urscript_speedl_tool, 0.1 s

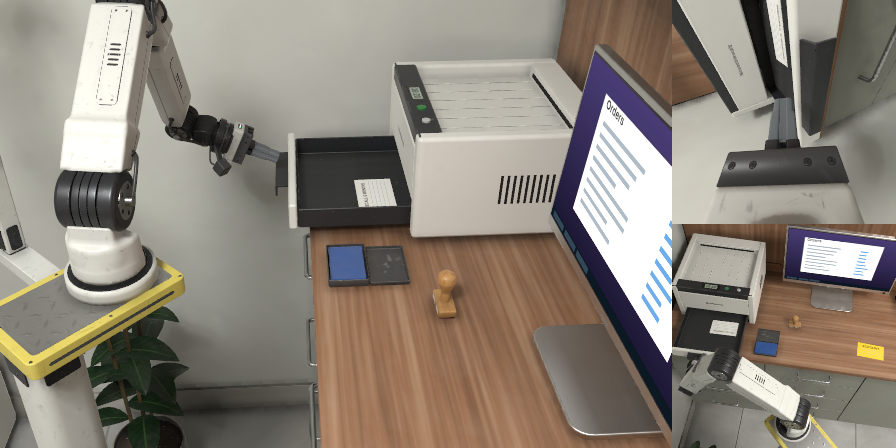R -129 705 1307, 91 41 5, -41 91 -3, 0. Camera 811, 0 55 83, 100 0 0

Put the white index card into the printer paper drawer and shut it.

speedl(in_tool([-0.042, 0.138, -0.012, 0.30, -0.06, -0.01]), a=5)
rq_move(253)
